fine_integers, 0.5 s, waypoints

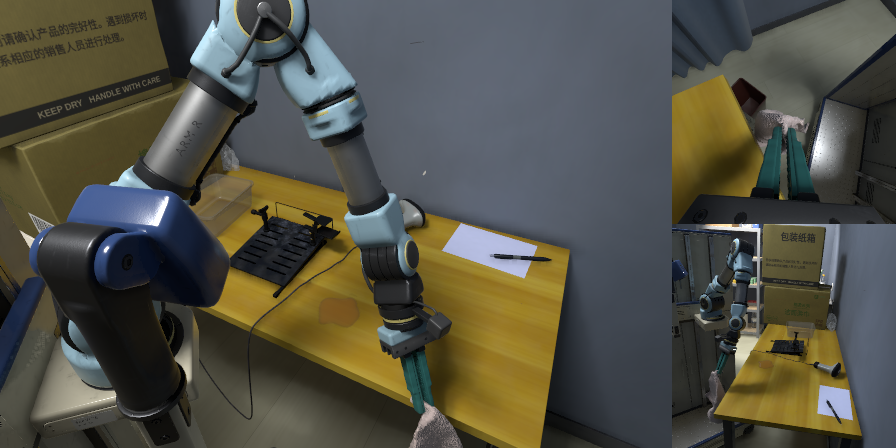R 24 -541 87, -47 -9 -88, -20 98 1, 6. Camera -304 -325 695, 79 -21 -57, -27 -96 -3
2402,-54143,8700,2768,-26329,526,635

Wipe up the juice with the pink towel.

6690,-58446,4028,2741,-26335,568,501
